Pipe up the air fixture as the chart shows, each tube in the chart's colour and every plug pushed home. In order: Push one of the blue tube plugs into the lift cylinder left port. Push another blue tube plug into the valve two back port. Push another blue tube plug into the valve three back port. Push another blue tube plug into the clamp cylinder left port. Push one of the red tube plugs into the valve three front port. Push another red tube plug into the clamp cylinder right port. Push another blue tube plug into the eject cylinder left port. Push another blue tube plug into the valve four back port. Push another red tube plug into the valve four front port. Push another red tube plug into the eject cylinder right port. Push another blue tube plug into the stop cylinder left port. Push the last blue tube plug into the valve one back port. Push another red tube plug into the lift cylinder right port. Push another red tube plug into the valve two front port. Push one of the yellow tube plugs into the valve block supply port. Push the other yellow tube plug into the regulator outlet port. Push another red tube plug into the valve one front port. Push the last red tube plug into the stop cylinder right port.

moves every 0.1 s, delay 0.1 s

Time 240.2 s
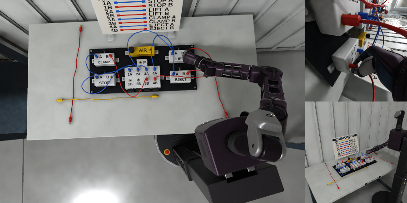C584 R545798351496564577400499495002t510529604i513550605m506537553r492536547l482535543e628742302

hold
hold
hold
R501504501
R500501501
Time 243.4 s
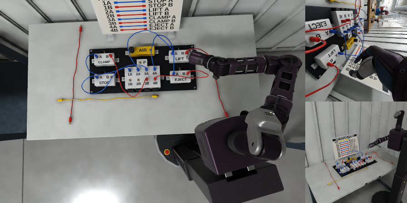C584 R550764336497577564400503492013t513521604i513558605m506536562r492534555l482534549e640720311

R538488452469495493500
R539495451469495493500
R539498451469495493500
R538502452468495493500
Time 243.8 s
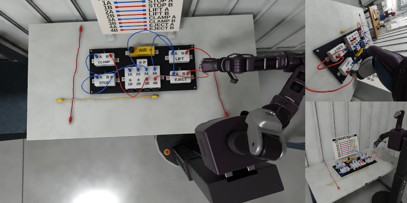C584 R565761317502596530402507483013t513521604i513558605m506536562r492534555l482534549e652708306

R535514456468495493500
R532528459468495493500
R530538462468495492500
R530542463468495492500
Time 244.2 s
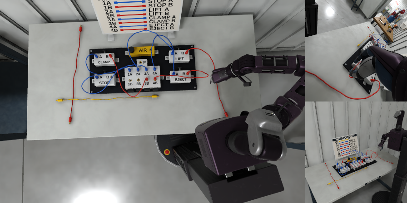C584 R579770299510599490404507473013t513521604i513558605m506536562r492534555l482534549e657706300

R529542464469495493500
R529543463469496493500e493518501
R528545464469495493500e488524503
R527546466471495493500e484530503
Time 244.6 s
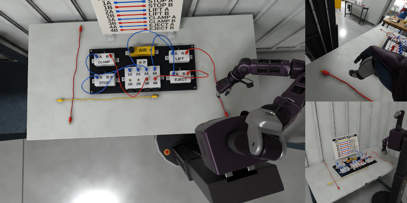C584 R590786284520585452406503465013t513521604i513558605m506536562r492534555l482534549e655713300

R522547470479496495500e484532500
R517546475488498496500
R510539483
R505528490
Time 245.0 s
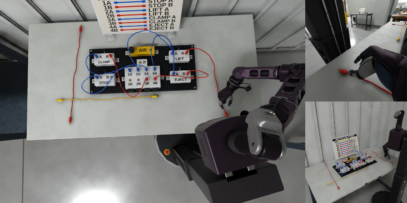C584 R598803274526572436408500462013t513521604i513558605m506536562r492534555l482534549e649725299

R501515496
hold
R499500500
hold
hold
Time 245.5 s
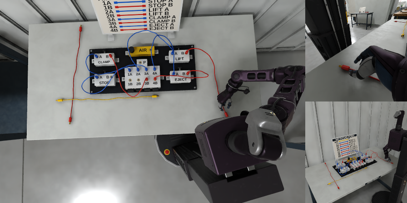C584 R598807273527573437408500462013t513521604i513558605m506536562r492534555l482534549e648727299

R502503494501500501500
R504507488502500501500
R505510485
R504510485502501501500
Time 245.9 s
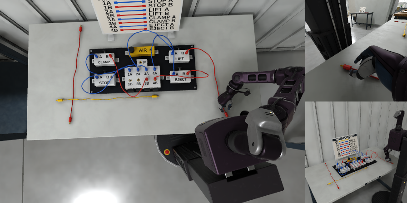C584 R599809270526574438408500462013t513521604i513558605m506536562r492534555l482534549e649728297

R503510489
R502509493501500500500
R500506497
hold
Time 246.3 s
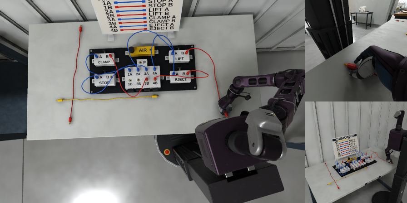C584 R600812267525575439408500462013t513521604i513558605m506536562r492534555l482534549e649729296

hold
Rt499504500i500496500l501499501
hold
Rt499504500i500496500
Rt499504500i500495500
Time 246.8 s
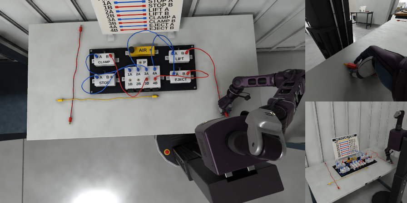C584 R600812267525575439408500462009t513524604i513555605m506536562r492534555l482533550e649729296

Rt499504500
Rt499504500i500495500
R500501500t499504500i500495500
Rt499501499i500498499
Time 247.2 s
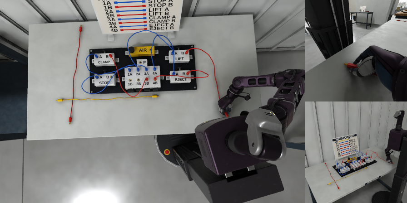C584 R600812267525575439408500462004t513527605i513551606m506536562r492534555l482533550e649729296

Rt500507497i501492497r500500499l500500499
Rt500513496i502487495m500500498r500500497l500500498
Rt501517495i503484494m500500497
Rt501516495l501500498
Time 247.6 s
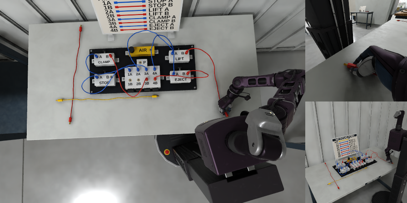C584 R600812267525575439408500462002t514528604i513550605m506536560r492534553l482533548e649729296

Rm500500497r500500498l501500498
Rr500500498
Rm500500497r500500498l500500498
hold
R497495500t501521491i503478490m500500497r500500498l500500498
R495485501t502523490i504477489r500500498
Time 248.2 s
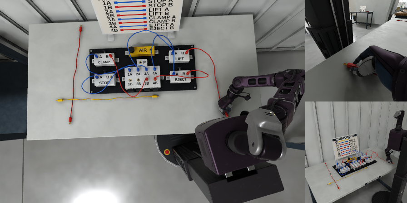C584 R601812267525575439408500462002t514528604i514550605m506536556r492534550l482533545e650729296

R489473503502501501500t502520492i503480491m500500498l500501498
R483464505505501501500t501512496i502487495m500501498r500501498
R473459509510502502500t501510497i502489496e509476507
R461457513516503504500l500501499e504477511
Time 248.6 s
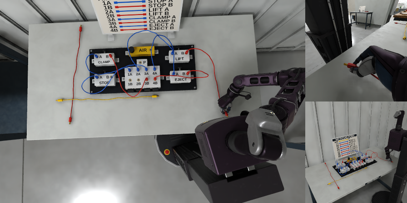C584 R596802268524578442407501463002t513528604i513550605m506537553r492534548l482534543e653722297

R451458515519504505500r499501499
R445461517521504505500
R443464518521505505500r500501500
R442466519521505506500r500501500
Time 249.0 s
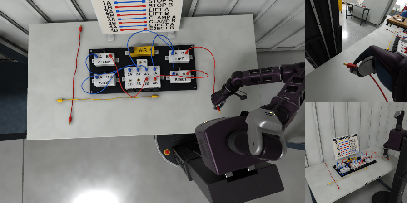C584 R578787275517591463406505467003t513528604i513549605m506537553r491535547l482535543e650718304

R442466518521505506500t501512496
R442467518521504505500t501515495i502486495
R441467518522505505500t502517493i503484493
R441468518522505505500t502520492i503481492
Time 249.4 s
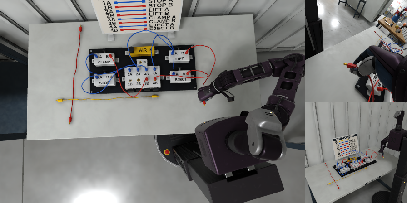C584 R556774283509599489404506474003t513528604i513549605m506537553r492536547l482535543e635722313

R440472518522505506500t502517494i503484493
R439479519522504506500t502518493i500481491
R437487520522504505500t505520491i498478489e432498518
R436494521522504505500t506523490i501477488e428486516
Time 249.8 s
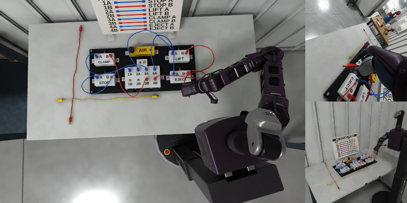C584 R533765292502599517402505482002t512529604i515549605m506537553r492536547l482535543e610725321

R435499521522504505500i504477489e431489508
R434502521522504505500e437501497
R435503521522504505500i504478489
R435503521522504505500
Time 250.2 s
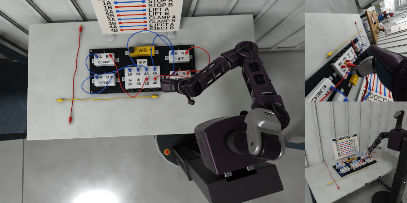C584 R508763301498590543401503489002t515529604i513549605m506537553r492536547l482535543e585723322

R435507521523504505500
R437513521523504505500e453524468
R447523518520503504500e466537461
R464534512514502503500e482543459
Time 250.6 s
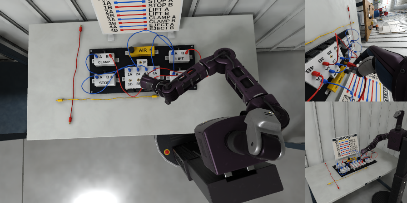C584 R484765310496574567400499495002t516529604i513549605m506537553r492536547l482535543e567730311

R481540507509501502500t500523490e494540463
R494541503e502534469
R500537501e505527476
R502531499e506521480
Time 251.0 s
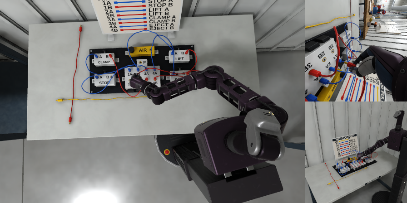C584 R476778313496567574400497497002t516529604i513549605m506537553r492536547l482535543e565743299

R502524499e504515484
R501520499t498516494i503484494m500501500e502510488
R500519500t497510497i501490497
R500518500i502489496
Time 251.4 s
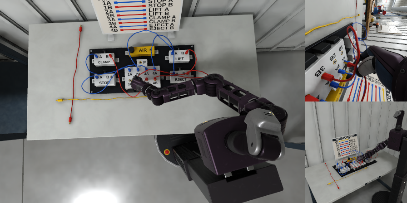C584 R476787313495566575400497497003t515529604i514550605m506538552r492536547l482535543e566747294

R501514500t499511497
R501508499i502487496
hold
hold
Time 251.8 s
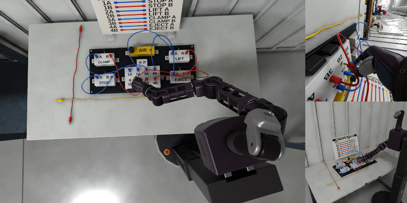C584 R476792313495566575400497496003t513528605i513550605m506538553r492536547l482535543e566748293

hold
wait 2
R500500501
hold
hold
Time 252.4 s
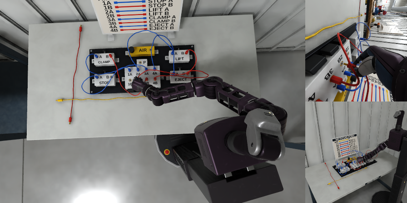C584 R476792313495566575400497496004t513528605i513549606m506538553r492536547l482535543e566748293

hold
R500502499505500499500
R499504498508500499500
R499505498507500499500e498507488
R499504499e500507489
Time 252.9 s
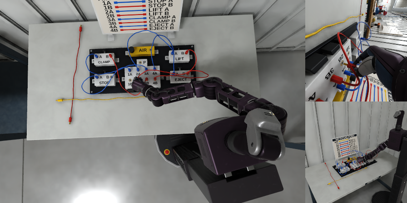C584 R476793313496562579400498496004t513528605i513549606m506538553r492536547l482535543e565749291

R500505499
R500506499
hold
hold
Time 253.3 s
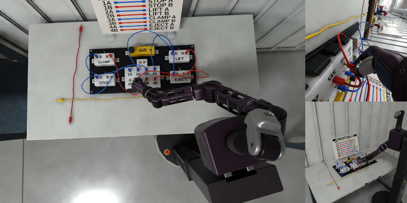C584 R476795313496560580400499496003t513528605i513549606m506538553r492536547l482535543e565750288

hold
hold
hold
R500503500
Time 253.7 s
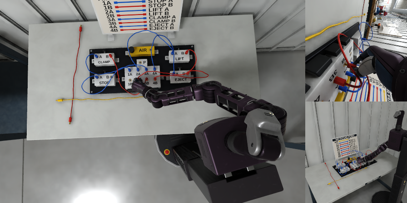C584 R476795313496561580400499496003t513528605i513549606m506538553r492536547l482535543e565750288

R500505500
R500506500t501514496i502486495
R501506501t502517494i503483493e498498502
R501506501t503519493i504481492
